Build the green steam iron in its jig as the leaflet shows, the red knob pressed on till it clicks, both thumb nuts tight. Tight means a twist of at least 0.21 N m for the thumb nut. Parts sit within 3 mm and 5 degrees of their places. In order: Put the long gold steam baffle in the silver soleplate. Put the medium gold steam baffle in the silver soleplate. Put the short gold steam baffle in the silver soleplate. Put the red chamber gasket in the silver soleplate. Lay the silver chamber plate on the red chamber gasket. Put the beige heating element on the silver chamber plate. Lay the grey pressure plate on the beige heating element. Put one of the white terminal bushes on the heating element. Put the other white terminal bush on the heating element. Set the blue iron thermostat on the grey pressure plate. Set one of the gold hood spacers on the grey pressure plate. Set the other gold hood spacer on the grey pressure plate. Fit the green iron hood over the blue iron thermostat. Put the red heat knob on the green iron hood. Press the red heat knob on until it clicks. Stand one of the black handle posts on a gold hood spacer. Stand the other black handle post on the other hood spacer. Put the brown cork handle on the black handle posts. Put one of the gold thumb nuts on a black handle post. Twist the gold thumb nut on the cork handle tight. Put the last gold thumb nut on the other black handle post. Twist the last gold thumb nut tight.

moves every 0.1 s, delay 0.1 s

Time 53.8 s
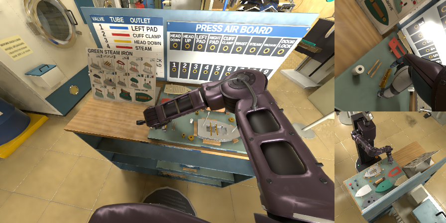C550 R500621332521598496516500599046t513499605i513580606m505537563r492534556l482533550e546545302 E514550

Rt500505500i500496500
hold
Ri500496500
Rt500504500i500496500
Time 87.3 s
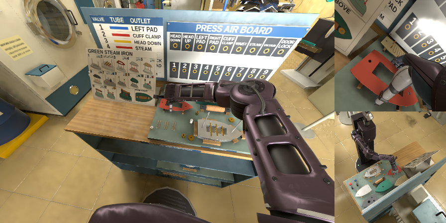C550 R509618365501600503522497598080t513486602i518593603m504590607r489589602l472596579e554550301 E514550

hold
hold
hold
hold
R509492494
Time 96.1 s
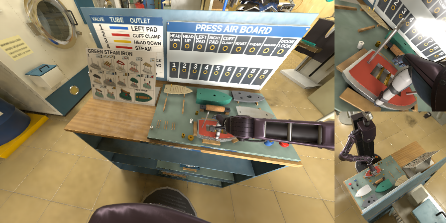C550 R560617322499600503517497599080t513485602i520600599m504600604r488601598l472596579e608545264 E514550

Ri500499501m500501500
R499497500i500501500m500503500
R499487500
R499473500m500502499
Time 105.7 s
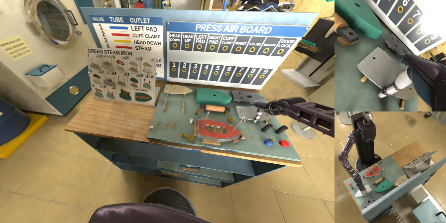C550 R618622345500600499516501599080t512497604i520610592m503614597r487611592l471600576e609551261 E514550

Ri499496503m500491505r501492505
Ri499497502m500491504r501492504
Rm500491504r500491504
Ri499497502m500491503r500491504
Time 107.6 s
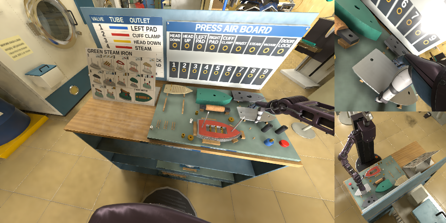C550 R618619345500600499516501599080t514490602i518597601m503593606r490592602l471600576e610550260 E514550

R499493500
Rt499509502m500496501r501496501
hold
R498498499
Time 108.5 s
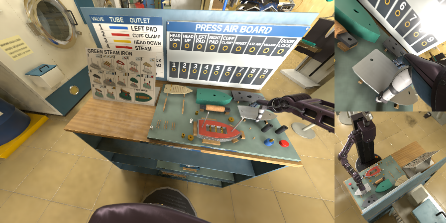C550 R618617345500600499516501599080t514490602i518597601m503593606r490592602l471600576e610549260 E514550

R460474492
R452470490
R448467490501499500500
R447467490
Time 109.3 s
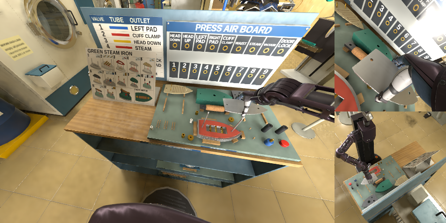C550 R583595339501600502516498599080t514490602i518597601m503593606r490592602l471600576e609534257 E514550

R449469490
R453472491500499500500
R466483493
R480495496
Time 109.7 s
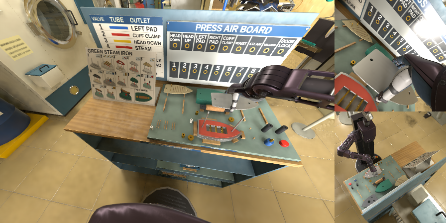C550 R565584336502600503515497599080t514490602i518597601m503593606r490592602l471600576e605527261 E514550

R492501498
hold
hold
hold
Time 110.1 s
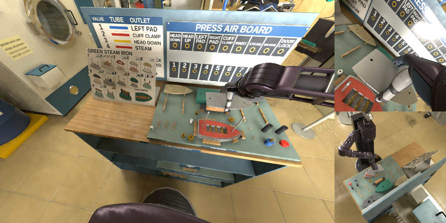C550 R562584335501600503515497599080t514490602i518597601m503593606r490592602l471600576e604527262 E514550

hold
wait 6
R497500490
R495501479
R493501470
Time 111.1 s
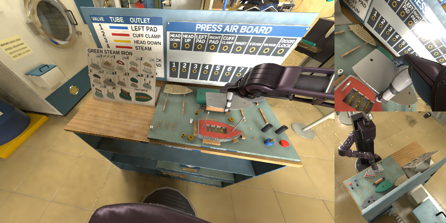C550 R561584333501600503515497599080t514490602i518597601m503593606r490592602l471600576e605527260 E514550

R493502469e508499485
R494505475
R495509484
R497507493
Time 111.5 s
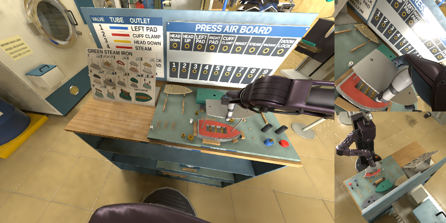C550 R559586323501600503515497599080t514490602i518597601m503593606r490592602l471600576e607528257 E514550

hold
R499500499
hold
hold
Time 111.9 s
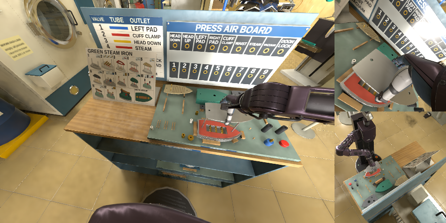C550 R559588321501600503515497599080t514490602i518597601m503593606r490592602l471600576e608528256 E514550

hold
R499502500
R499505500
R499508500
R498508499
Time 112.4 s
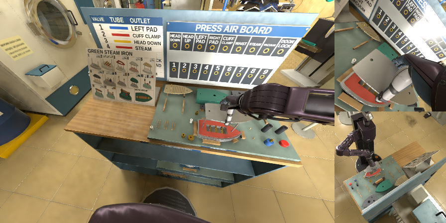C550 R559589321501600502515497599080t514490602i518597601m503593606r490592602l471600576e608530257 E514550

hold
hold
R499499500
hold
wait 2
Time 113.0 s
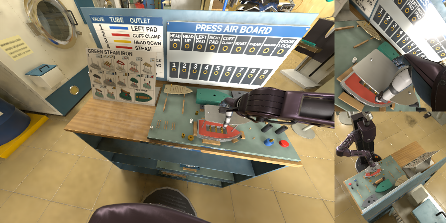C550 R559591321501600503515497599080t514490602i518597601m503593606r490592602l471600576e608530257 E514550

R499512499
R499525499
R499538499
R498543500e499522512
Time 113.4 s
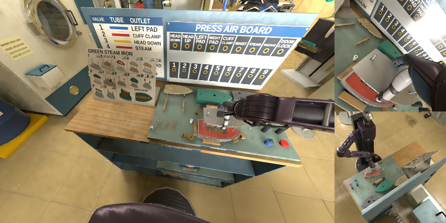C550 R559599321501600502515497599080t514490602i518597601m503593606r490592602l471600576e608535260 E514550

R498543500e498522512
R499537500
R499527499
R499517499
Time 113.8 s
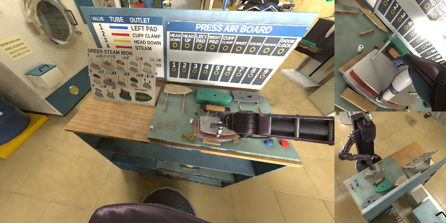C550 R559614321501600502515497599080t514490602i518597601m503593606r490592602l471600576e607543264 E514550

R499508499
hold
hold
hold
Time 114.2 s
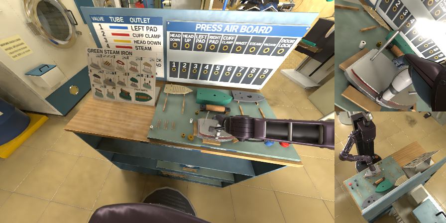C550 R559616321501600503515497599080t514490602i518597601m503593606r490592602l471600576e607544264 E514550

Rt499500500i501504498m500509497r499509496
Rt500501500i502503498r498509497
Rt501500500i502503498m501509497r497509496
R499500500t501500500i501505497m500509496r498508495
Ri500508495m500509496r500508495
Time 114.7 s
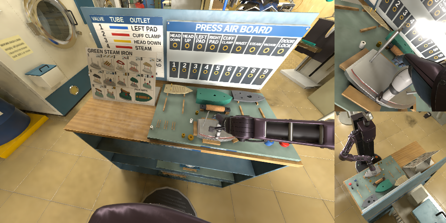C550 R559616321501600503515497599080t514490602i520600599m504603603r487602598l471600576e607544264 E514550

Ri500507495m500507496r500508495
Rt500501500i500505496m500505498r500506496
Ri500505496m500503499r500504497
Rm500503499
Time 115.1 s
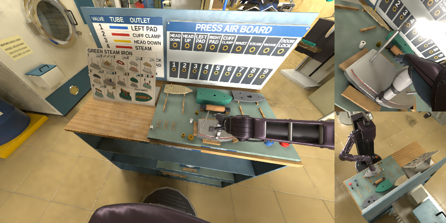C550 R559616321501600503515497599080t514489602i520609593m503613599r487611591l471600576e607544264 E514550

Rm500503498
Rm500503498
Rm500503498
Rm500502499
hold
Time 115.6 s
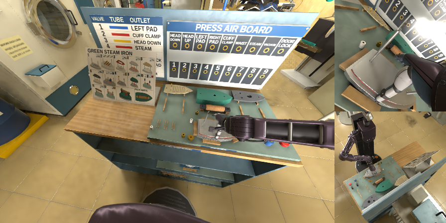C550 R559616321501600503515497599080t514490602i520611591m503618596r487612590l471600576e607544264 E514550

hold
R499500500
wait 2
R499490498l500499501
R498477496
R498460497
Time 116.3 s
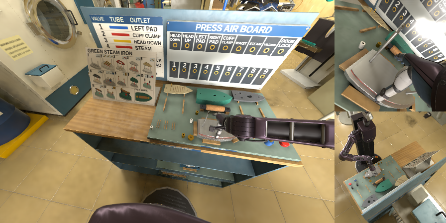C550 R559612321501600503515497599080t514490602i520611591m503618596r487612590l471599577e608542263 E514550

R498449498i501501499m500501499r500501500
R499442499e500466484
R499443499r499500500e498467484
R498451500e498473487
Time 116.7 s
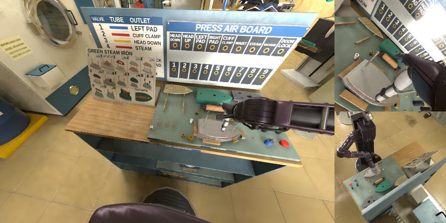C550 R559592321501600503515497599080t514490602i521612590m503619595r487613590l471599577e608531257 E514550

R498463500e498482490
R498479500
hold
R499499500
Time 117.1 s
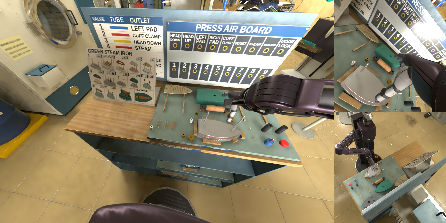C550 R559582321501600503515497599080t514490602i521612590m503619595r486613590l471599577e607526255 E514550

hold
hold
Rt499499501i492478513m500455510r502458511l505467512
Rt498499501m501423489r504426492l511439498
Rm502430464r505431462l510442468
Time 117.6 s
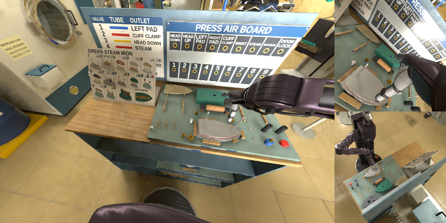C550 R559582321501600503515497599080t514490603i516601598m504590605r487586601l474578588e607526255 E514550

Rt500499500i498493503m499466463l504469463
Rm500492480
Rm501498494r500499494l501500494
Rm501500495r500501496
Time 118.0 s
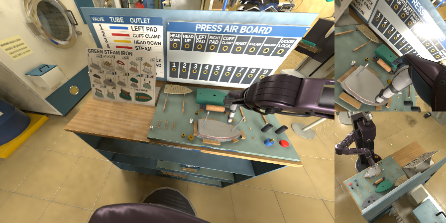C550 R559582321501600503515497599061t513489603i513589604m505537566r492533559l482532552e607526255 E514550

hold
Rt499500500
Rt499505501i499492501
Ri500492501
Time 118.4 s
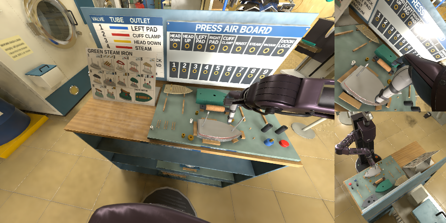C550 R559582321501600503515497599059t513490603i513587604m506537562r492534556l482533550e607526255 E514550

Rt500506501
Rt500505501i500495501r500500499
Rt500511502i500490502m500500498r500500498l500500498
Rt500502500i500501500m500500501r500500499l500500499
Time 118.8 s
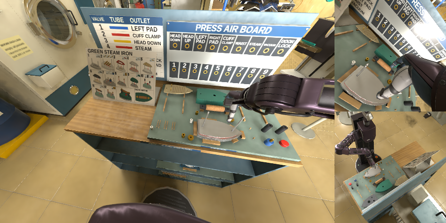C550 R559582321501600503515497599045t513499605i513577606m506537562r492534555l482533550e607526255 E514550

Rm500500501
Rr500500501l500500501
Rt500498499
hold
hold
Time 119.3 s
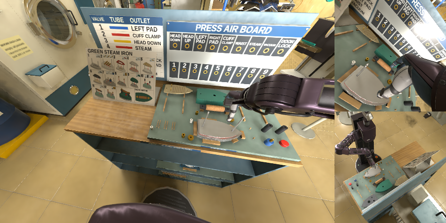C550 R559582321501600503515497599049t513498604i513581605m506537562r492534556l482533550e607526255 E514550

Ri506509499m499497504r500498505l501499505
Ri507518494m499502508r499502509l500502508
Ri506516494m499504510r498503510l499502508
Rm500505510r499504510l498503509
Ri501507496m500507510r499505510l498504508
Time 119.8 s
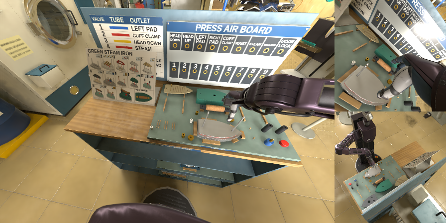C550 R559582321501600503515497599057t513498604i519597601m504539572r491535566l482534559e607526255 E514550

Ri501507496m500508510r500506509l499505508
Ri500507495m500509509r500508509l500506508
Ri500507495m500510508r500509509l500507507
Ri500507495m500511508r500510508l500508507
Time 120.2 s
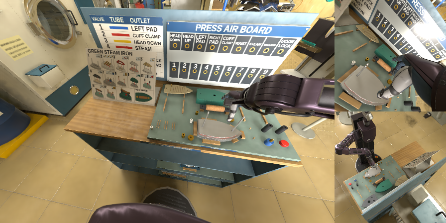C550 R559582321501600503515497599065t513498604i520603597m504548585r490543578l480540570e607526255 E514550

Ri501507495m500512507r499511507l499509506
Ri501507495m500513506r499512506l499510505
Ri501505496m499514505r499513505l499511504
Rm499515503r500513504l499511504
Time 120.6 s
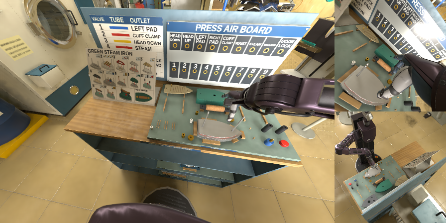C550 R559582321501600503515497599077t513498604i521610592m504564594r489558588l479552578e607526255 E514550

Rm500516502r500514503l498512502 B501504500
Rm500516501r499515502l498512501 B503515499
Rm500512501r499512501l498510501 B507529498
Rm500509501r499509501l499507501 B510542497
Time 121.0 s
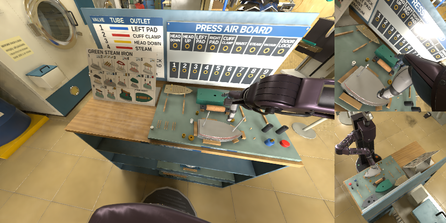C550 R558582321501600503515497599080t513497604i521612590m504585597r489576592l477567581e603526257 E514550

Rm500507501r500506502l499505501 B512551497
Rm500506501r500505502l499504501 B512555497
Rm500506501r500505502l500504501 B512553496
Rm500506501r500505501l500504501 B510544497
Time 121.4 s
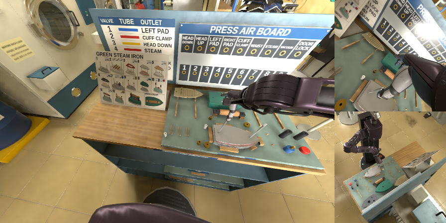C550 R559582321502600502515497599080t513498604i521612590m504594599r488585594l476574582e605526256 E514550

Rm500506500r500506501l500504501 B507532498
Rm500506500r500506501l499504501 B504517499
Rm500506500r500506500l499504500
Rm500506500r499506500l499505500
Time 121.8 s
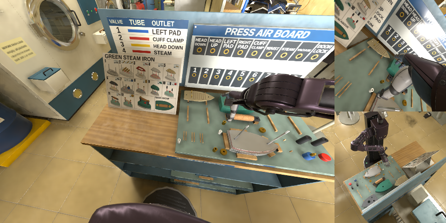C550 R560582320502600502515497599080t513497604i521612590m504602599r488593596l475580584e609526254 E514550

Rm500506499r499506499l499505500
Rm500506498r499506499l499504500
Rm500506498r500505499l499505499
Rm500505498r500505499l499505498
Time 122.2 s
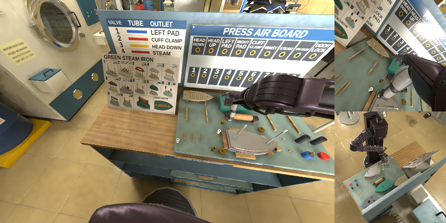C550 R559582321501600503515497599080t513497604i521612590m504611598r487601595l474586583e607526255 E514550

Rm500505498r500505499l499505498
Rm500505498r500505498l499504498
Rr500505498l499504499
Rr500505498l499503498
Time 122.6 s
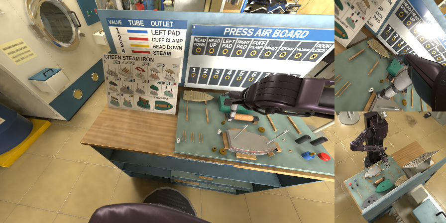C550 R559582321501600503515497599080t513497604i521612590m504618595r487607593l473592581e607526255 E514550

Rr499505498l499504498
Rl499504497 E490499
Rr500501499l499503497 E466496
E439492
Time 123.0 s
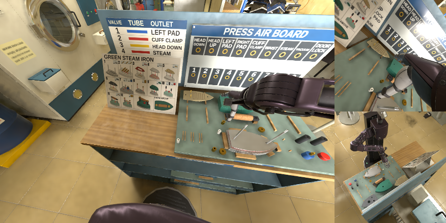C550 R557582322501600503513497599080t513497604i521612590m504618595r486613590l471598578e607526257 E513550

E424490
Rl500501500 E431490
E455494
hold
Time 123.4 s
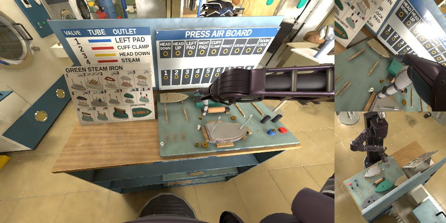C547 R529583333500600503484497599080t513497604i521612590m504618595r487613590l471600576e595526285 E497547

hold
hold
hold
hold
hold
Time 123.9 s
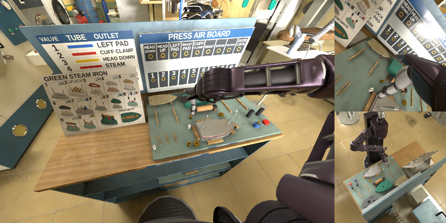C547 R524583334500600503480497598080t513497604i521612590m504618595r487613590l471599577e592527290 E494547

R493505508
R486511518
R479517530499500500500
R474521537
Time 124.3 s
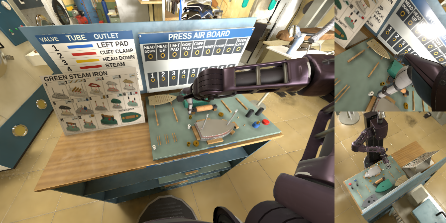C547 R520587341500600502480498598080t513497604i521612590m504618595r487613590l471599577e587528295 E494547

R472523541
R471523541500499500500
R472523541e462513525
R472523541500500500500
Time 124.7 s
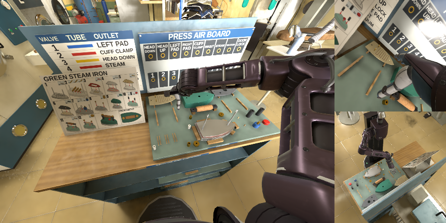C547 R509596357501600500479500598080t513497604i521612590m504618595r487613590l471599577e573532306 E494547

R472523541
R471523541500500501500
R471523541
R472523541
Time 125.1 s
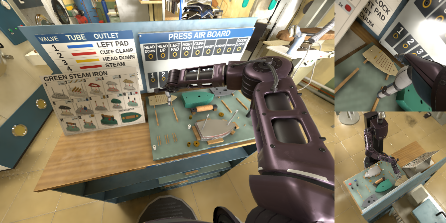C547 R499605373500600499479501598080t513497604i521612590m504618595r487613590l471599577e557540313 E494547

R473522539501500500500
R476520535
R483517524501500500500
R491515513
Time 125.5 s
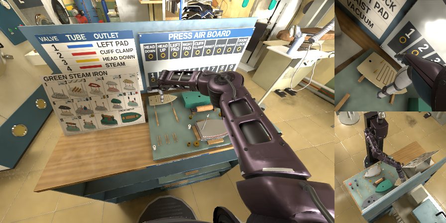C547 R490614386500600498479502598080t513497604i521612590m504618595r487613590l471599577e540552316 E494547

R497508504
hold
R500500499500500500500
hold
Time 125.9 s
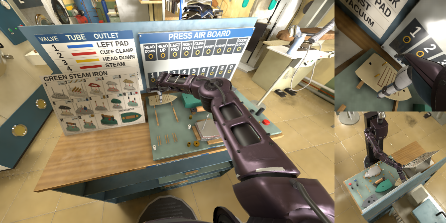C547 R489616388500600499479501598080t513497604i521612590m504618595r487613590l471599577e537554316 E494547

hold
R499499499
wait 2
R499499499
R499500499i500502498l500501499
R499507498
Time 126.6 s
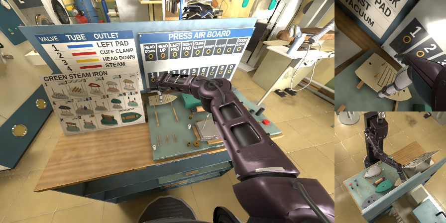C547 R489616388500600499479501598080t513497604i521613590m504618595r487613590l471599577e537554316 E494547

R499513497
R500517498i500502498
R500515499
R499509499
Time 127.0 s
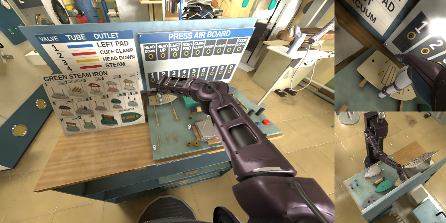C547 R489622388500600499479501598080t513497604i521613590m504618595r487613590l471600576e536558316 E494547

R499503498
hold
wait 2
Ri499494505m500492505r501493505
R499499499i498495504
